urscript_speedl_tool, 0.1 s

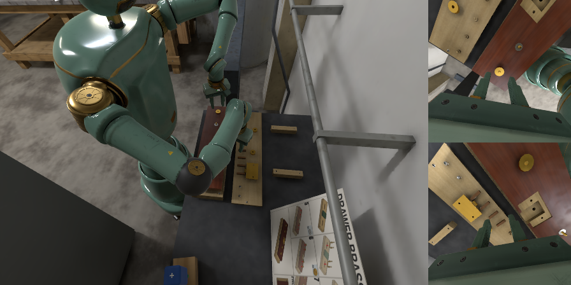R 50 703 469, -1 100 0, -84 0 54, 38. L -23 679 696, 0 100 0, -96 0 -29, 38. Base. Camera 811, -5 82 57, 100 6 0

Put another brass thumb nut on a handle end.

speedl(in_tool([-0.093, -0.122, 0.049, 0.00, -0.07, -1.81]), a=5) # right
rq_move(166) # right
speedl(in_tool([0.000, 0.000, 0.000, 0.00, 0.00, 0.00]), a=5) # left
rq_move(166) # left
set_base([0.000, 0.000, 0.00])
